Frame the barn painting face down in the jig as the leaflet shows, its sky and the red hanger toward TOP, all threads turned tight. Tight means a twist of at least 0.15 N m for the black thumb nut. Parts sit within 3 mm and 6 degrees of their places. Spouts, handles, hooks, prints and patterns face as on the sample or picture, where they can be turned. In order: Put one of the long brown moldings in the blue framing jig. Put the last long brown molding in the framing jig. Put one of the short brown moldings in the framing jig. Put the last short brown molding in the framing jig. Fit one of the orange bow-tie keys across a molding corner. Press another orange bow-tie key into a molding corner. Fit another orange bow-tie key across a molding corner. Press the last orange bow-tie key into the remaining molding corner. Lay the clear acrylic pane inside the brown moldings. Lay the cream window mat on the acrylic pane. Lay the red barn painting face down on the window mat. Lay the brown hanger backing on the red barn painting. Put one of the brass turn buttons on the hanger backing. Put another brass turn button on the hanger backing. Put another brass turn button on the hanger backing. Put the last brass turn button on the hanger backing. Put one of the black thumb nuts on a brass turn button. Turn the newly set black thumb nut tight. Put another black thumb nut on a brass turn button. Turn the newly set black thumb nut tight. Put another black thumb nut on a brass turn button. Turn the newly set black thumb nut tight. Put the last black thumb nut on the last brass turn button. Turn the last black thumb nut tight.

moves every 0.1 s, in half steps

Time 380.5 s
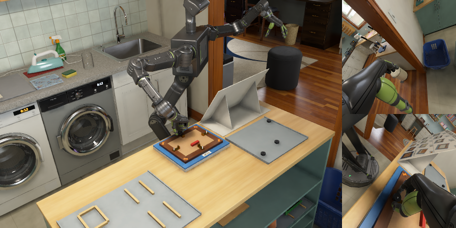C531 R499751628500600499567500574012t516529624i515568625m506544566r490542558l478542552e448669661 L669684799500600500407500536096t515512623i521394624m504394625r487393622l472396602e615684856

R502498502500396500500t500499500m500500501r500500502l500500501
R500498504500396500500t500499500m500500502r500500502l500500501
R500496502500402502500t500498500m500499503r500498503l501497503
R498498502500438502500m500500502l501498503
Rm500500502r500499504l501499503
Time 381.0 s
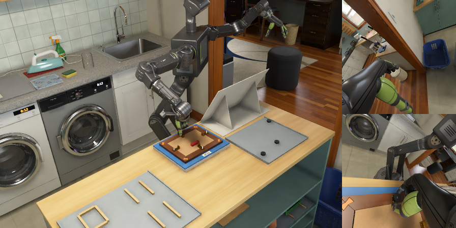C531 R500751627500600500489500599013t516527624i515567625m507543569r490540561l478539555e459670650 L669684799500600500407500536096t515512623i521394624m504394625r487393622l472396602e615684856

R498498504500498500500m500501503r500501503l501500503
Rt500500501m500500504r500501503l501499502
Rt499503501i500495500m500500504r500500503l501500503
R500498500500504500500t499504500
R500498500500508500500t499506500i500495500l500500501
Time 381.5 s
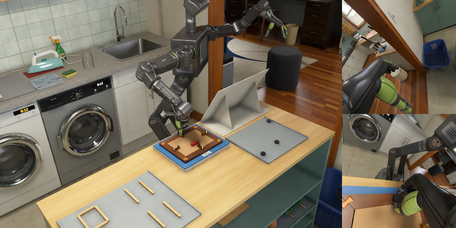C531 R499751628500600500488500599011t515528625i515565626m507543573r490540566l479539559e459670650 L669684799500600500407500536096t515512623i521394624m504394625r487393622l472396602e615684856

R500498502500518500500t500505500i500499500
R500498502500534500500t501504499i501494498r500500499
R498498502500562500500t502510496i502487496m500500498r500500497l500500498
R498498502500586500500t503516495i503481494m500500497l501500497
R498498500498598500500t503517494m500500497r500500497
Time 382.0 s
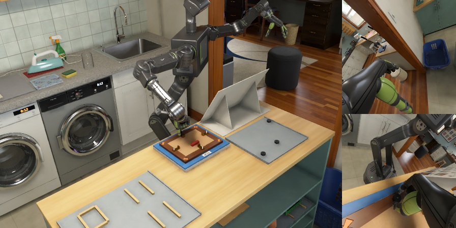C531 R500751628500600500532500595008t514530624i516563625m507543572r490540564l479539558e455669654 L669684799500600500407500536096t515512623i521394624m504394625r487393622l472396602e615684856

R498498500498600500500m500500497r500500497l501501497
R498498502500600498500m500500497r500500497
R498498502500602498500t502516495i502482494m500500497r500500497l500501498
R498498500498602500500m500500497r500501497l500500498
R498498500498600500500
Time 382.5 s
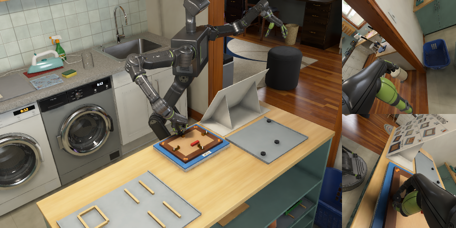C531 R500751628500600501592500539008t515531624i516564626m507544568r490540560l479540554e443666671 L669684799500600500407500536096t515512623i521394624m504394625r487393622l472396602e615684856

R498498500498600500500m500500497r500501497l500501498
R496498500498594500500e493442542
R496498500498560500500m500500497r500501498l500501498
hold
hold
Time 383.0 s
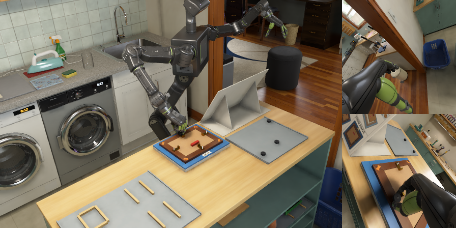C531 R500751628500600500595500468008t515531624i515564626m507544564r490542557l478541551e440656680 L669684799500600500407500536096t515512623i521394624m504394625r487393622l472396602e615684856

R498498498500500500500m500501499r500502499
hold
R498498500498498500500t501512497i502486496r500501500
R498498500498492500500t500504499i500495499r500499500
R498498500500478500500t500499500i500501500m500499501
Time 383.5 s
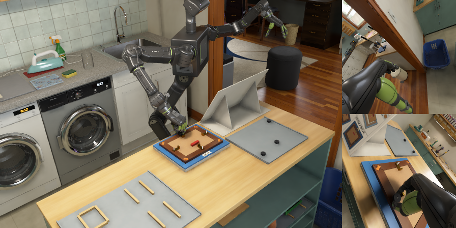C531 R500751628501600500595499468008t516531624i515564626m507545563r490543556l478541551e440657680 L669684799500600500407500536096t515512623i521394624m504394625r487393622l472396602e615684856

R498498500500444502500t500497500i500503500r500499500e500536482
R500500500500412502500t499497500i500503500
R502500500500396500500e520546441
R502498500500396500500
R502498502500396500500
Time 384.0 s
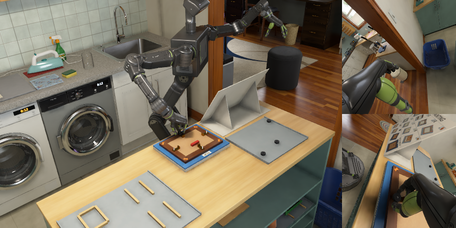C531 R499751628501600499594500534013t515527624i515568626m507544564r490542556l478541551e443668669 L669684799500600500407500536096t515512623i521394624m504394625r487393622l472396602e615684856

R502498502500394502500m500500502r500499502l500499501
R500498502500394502500t500499500m500500506r500497503l501497503
R500498502500396502500r500499506l501499505
R500498504500396502500m499500505l501499504
R500498502500402502500i500499499m499500505r500500503
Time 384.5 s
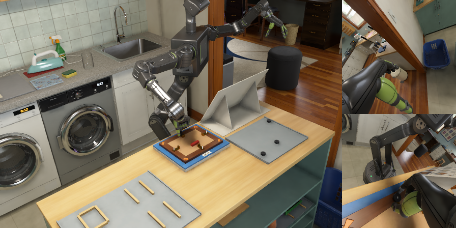C531 R499751628501600499516501599014t515527624i515568626m507543570r490540562l479539556e456670653 L669684799500600500407500536096t515512623i521394624m504394625r487393622l472396602e615684856

R500498502502438502500m500499503r500500502l500500502
R500498502502478500500m500500502r500500502l500500502
Rm500501502r500500502
Rr500500502l500500502
Rt500504500i500496500r500500502
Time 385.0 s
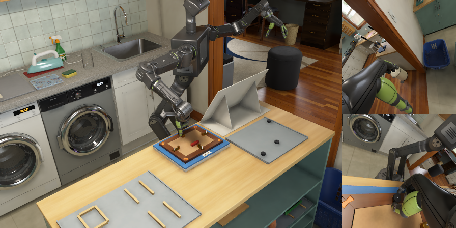C531 R499751628500600500488500599014t515527624i515568625m506543574r491540565l479539558e460670649 L669684799500600500407500536096t515512623i521394624m504394625r487393622l472396602e615684856

R500498502498504500500
R500498502498508500500t500504500i500496500
R500498502500518500500t500501500
R500498502500534500500t500508498i501491498m500500498r500500498l501500499
R498498502500562500500t501514496i502485496m500500497r500500497l501500497
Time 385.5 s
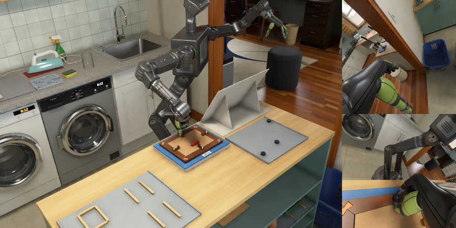C531 R500751628500600500502500600010t515529624i515565626m506544574r491540566l479539559e458670651 L669684799500600500407500536096t515512623i521394624m504394625r487393622l472396602e615684856

R498498502500586500500t502516495i503484495m500500497
R498498500500596500500t503518495i502484495m500500497r500500497l501500497
R498498500500600498500t504517495m500500497r500500497
R498498502498600498500m500500497l500500498
R498498502498596500500m500500497r499500497l500500498
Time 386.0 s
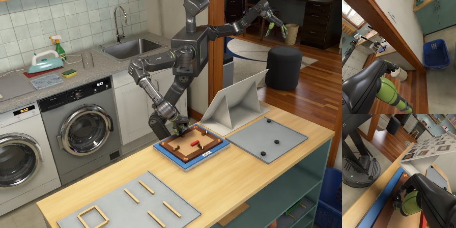C531 R500751628500600500577500563008t514531624i515564625m507544569r491540561l479539555e447668664 L669684799500600500407500536096t515512623i521394624m504394625r487393622l472396602e615684856

R498498502500574500500
R498498500500548500500m500500497r500501497l500501498
R500498500500536500500
R500498500498534500500i503483494m500500497r500501498
R498498502498532500500r499501499l500501499
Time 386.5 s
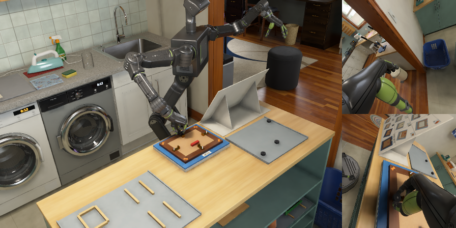C531 R500751628500600500598500519008t515531624i515564625m507544565r490541557l479540552e441665673 L669684799500600500407500536096t515512623i521394624m504394625r487393622l472396602e615684856

R498498502498536500500
R498498500500560500500m500501499r500501499l500501499
R498498500500578500500
R498498500498556500500
R498498500498522500500t503516495r500501499
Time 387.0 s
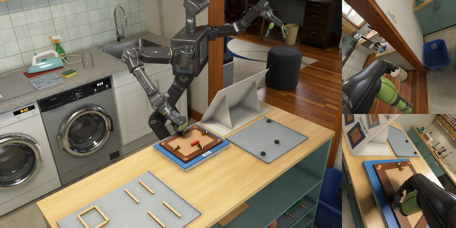C531 R500751628500600500595500470008t515531624i516564625m507545563r490542556l478541551e440657680 L669684799500600500407500536096t515512623i521394624m504394625r487393622l472396602e615684856

R498498500
hold
R498498500500498500500t502512496i501487496
R498498500500492500500t501504499i501496499
R498498500500478500500t500499500i500501500
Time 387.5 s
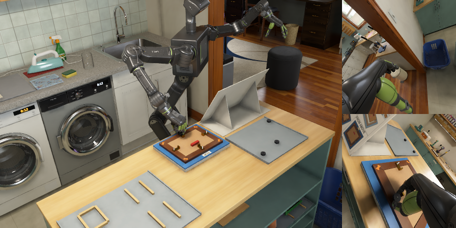C531 R500751628500600500595500470009t515531624i515565625m507545563r490543556l478541551e440658680 L669684799500600500407500536096t515512623i521394624m504394625r487393622l472396602e615684856

R500498500500446500500t500497500i501503500e500536482
R502498500500414500500i500501500
R502498502500398500500
R502498500500394500500e534532429
R502498500500394502500
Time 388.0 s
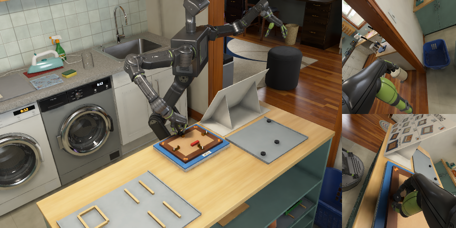C531 R499751628501600499591500542013t515528624i515568626m507545563r490543556l478541551e443668669 L669684799500600500407500536096t515512623i521394624m504394625r487393622l472396602e615684856

R502498502502394502500
R500498504502396502500
R500498502500396500500
R500498502500396500500t500499500m500499504r500499504l500500502
R500498502500402502500m500499506r500499503l500499503
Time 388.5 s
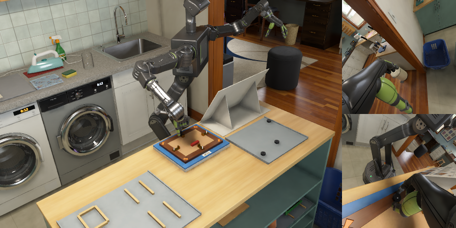C531 R499751628501600500516500599013t515528624i515567626m507545564r490542557l478541551e456671653 L669684799500600500407500536096t515512623i521394624m504394625r487393622l472396602e615684856

R500498502500438502500m500500506
Rm500500504r500500502
R498498502500498500500l500500502
Rm500500502r500500502
Rt500504501i500495500m499500504r500499506l501499505
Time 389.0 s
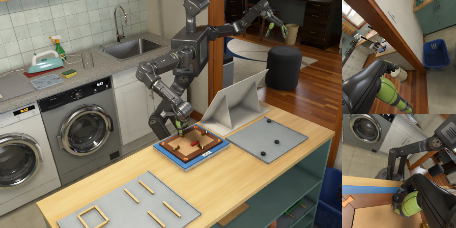C531 R500751628500600500488500599013t515527624i515567626m507544570r490542560l478540555e459671650 L669684799500600500407500536096t515512623i521394624m504394625r487393622l472396602e615684856

R498498504500502500500
R498500504500506500500t500504500i500497500
R500500502500514500500i500495499m500500501
R500498502500524500500t501510497i501490497m500500498r500500498l500500499
R498498502500542500500t502516495i502484495m500500497r500500497l500500497
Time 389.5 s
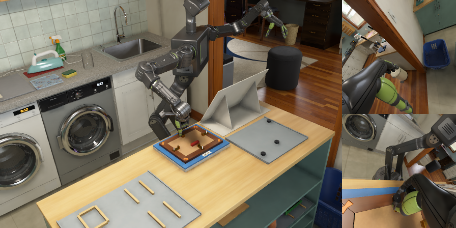C531 R499751628500600500498500600010t515529625i515564626m506544573r490541565l479539559e458670651 L669684799500600500407500536096t515512623i521394624m504394625r487393622l472396602e615684856

R498500502500562500500t502518494i503482494m500500497l501500497
R498498502500572500500t502518494m500500497r500500497
R498498502498574500500m500500497r500500497l501501498
R498498502498574500500i502482494m500500497l500500498
R500498502500574498500t504517495m500500497r500500497l500500498
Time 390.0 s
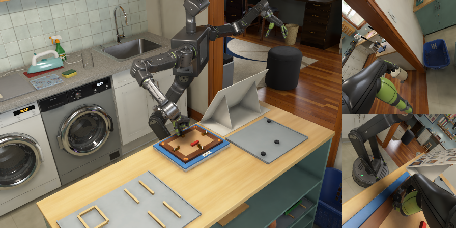C531 R499751628499600500552500585008t514531624i516564626m506544569r491541561l479540555e451669659 L669684799500600500407500536096t515512623i521394624m504394625r487393622l472396602e615684856

R500498502500572498500m500500497l500500498
R498498500498572500500m500500497r499501497l500501498
R498498500498574500500
R498498500500574500500m500501497l500501498
R498500500500574500500r500501498
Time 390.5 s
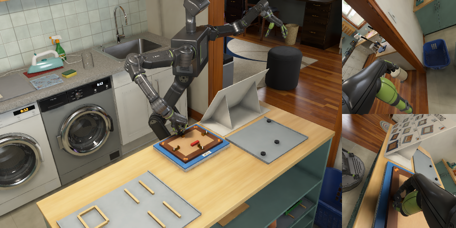C531 R499751628500600501596500527009t513530624i516564626m506544564r490541557l478541552e442666672 L669684799500600500407500536096t515512623i521394624m504394625r487393622l472396602e615684856

R498500498498570500500
R498498498498554500500t506518495r500501499l500501499
R496498496498536500500
R500500498500498500500
hold
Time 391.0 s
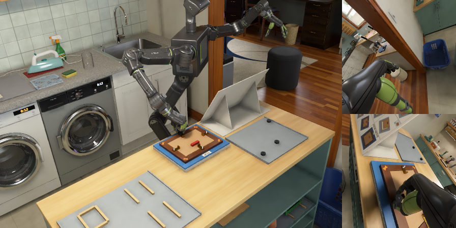C531 R500751629500600501600500490007t514532624i516563626m506545563r490542556l478542551e439662678 L669684799500600500407500536096t515512623i521394624m504394625r487393622l472396602e615684856

hold
hold
hold
R498500498500512500500
R498500498500526500500
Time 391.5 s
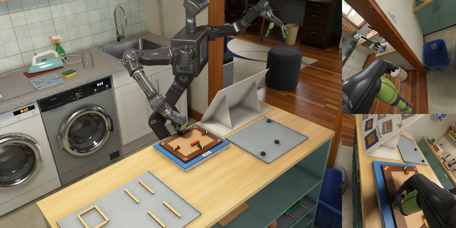C531 R500751629500600501600500492007t515532624i516563625m506545563r490542556l478542551e439662679 L669684799500600500407500536096t515512623i521394624m504394625r487393622l472396602e615684856

R498500498498532502500
R498500496498532502500t506516494i502483494r500501500
R498500496498520500500
hold
hold
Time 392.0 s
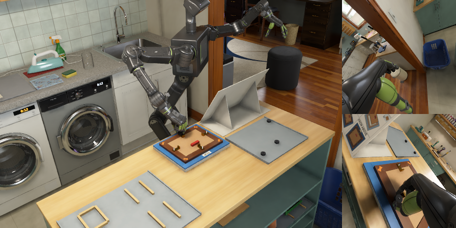C531 R500751629501600501595499470007t514531624i516563625m506545563r490543556l478542551e440658680 L669684799500600500407500536096t515512623i521394624m504394625r487393622l472396602e615684856

Rt505513496i501488496
R496500494498498502500t502504499i500496499
R496500492498488502500t500499500i500501500
R498500490498476502500t500497500i500502500
R498500492498468502500t499496500i500503500e502518486
R500500496498462502500e505518480
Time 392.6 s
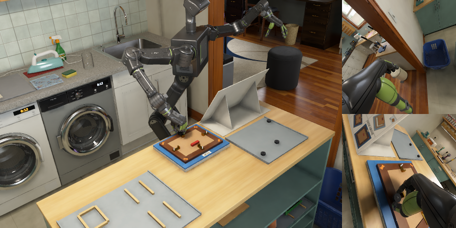C531 R500751628500600500599500484013t514528624i516567626m506545563r490543556l478542551e440661679 L669684799500600500407500536096t515512623i521394624m504394625r487393622l472396602e615684856

R502500500500462500500
R502498502500462500500m500500501
R500498502500462500500t501499500m500499505r500500503l500499501
R500498502500464500500i499500500m500498507r500499504l501498505
R500498500500478500500m500498508r500498507l500498504
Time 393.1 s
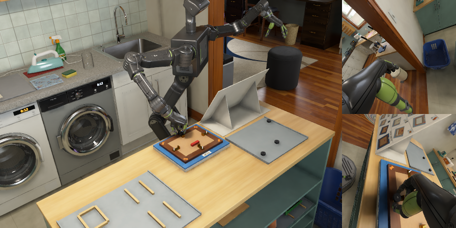C531 R500751628500600499598500518015t514526624i516568626m506544567r490543558l478541552e441667674 L669684799500600500407500536096t515512623i521394624m504394625r487393622l472396602e615684856

Rm500500505r500499504l501499506
Rm500501504r500500503
Rm500500502r500500502l501499504
Rm500500502r500500502l500500502
Rl500500501
R502500502r500499501
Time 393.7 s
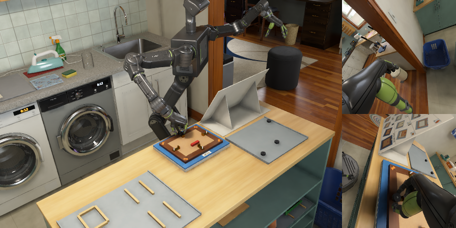C531 R500751627500600499598500521014t514526624i515568626m506543574r490541565l479539559e441667673 L669684799500600500407500536096t515512623i521394624m504394625r487393622l472396602e615684856

Rr500499501
hold
hold
R500498500t501504501i500494500
R500498500500504500500
R500498500500508500500t501504500i501493499
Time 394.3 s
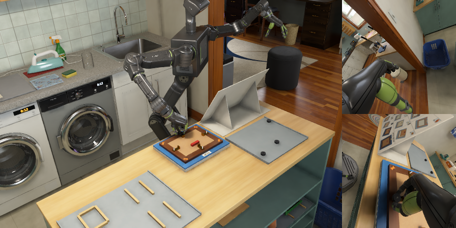C531 R500751627500600499598500519011t515528625i515565626m506543574r490540565l479539559e441667673 L669684799500600500407500536096t515512623i521394624m504394625r487393622l472396602e615684856

R500498500500514500500t500501499i500496499
R500498500500524500500t501508498i501490497m500500499
R498498500500534500500t501515496i502484495m500500497r500500497l500500497
R498498502500536500500t502517495i503483494l501500497
R498498502500534500500t503514496i503485495m500500497r500500497
